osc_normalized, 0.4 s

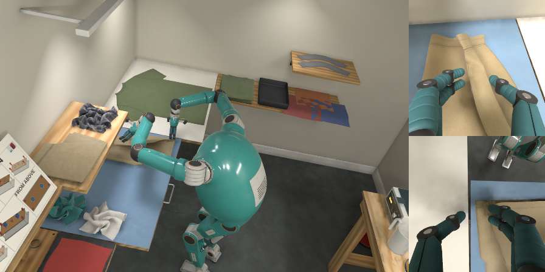R 462 -231 828, -5 9 -99, -41 91 11, 40, tips 0 -29 145, 12 28 146, -12 28 147. L 670 11 881, 61 20 -76, 25 -97 -6, 43, tips 0 31 146, 12 -30 147, -12 -29 147. Base. Camera -370 1340 2351, 28 -71 -64, -88 -46 13

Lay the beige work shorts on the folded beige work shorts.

[-0.005, -0.006, 0.081, -0.036, -0.022, -0.025, 0.36, 0.000, 0.000, 0.000, 0.000, 0.000, 0.000, 0.000, 0.000, 0.000, -0.026, 0.020, -0.041, -0.127, -0.026, -0.049, -0.13, 0.000, 0.032, 0.000, 0.000, -0.029, 0.000, 0.000, -0.033, 0.000, 0.000, 0.000, 0.000]
